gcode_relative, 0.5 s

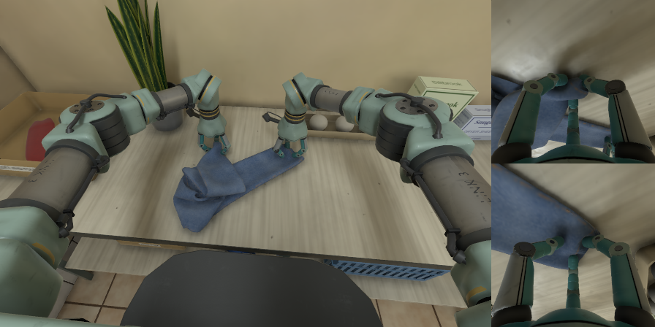R 633 -94 877, 2 -3 -100, 56 -83 4, 32, tips 0 -25 146, 21 13 146, -19 12 146. L 631 157 877, 3 -1 -100, 100 0 3, 28, tips 0 18 147, 16 -9 147, -26 -14 147. Base. Head 5 50. Camera 103 7 1438, 64 6 -77, 9 -100 0

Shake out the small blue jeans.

T1 G91 G1 X-3.0 Y3.6 Z-0.1 A0.0 B0.0 C0.0 S18.3
T1 M100 (thumb) 0.0 4.7 0.0
T1 M100 (index) -5.8 -2.8 0.1
T1 M100 (middle) 5.2 -3.3 0.2
T2 G91 G1 X-0.5 Y-0.8 Z-0.6 A0.0 B0.0 C0.0 S9.7
T2 M100 (thumb) 0.0 -8.6 0.3
T2 M100 (index) -6.9 3.8 -0.3
T2 M100 (middle) 4.2 1.9 -0.6
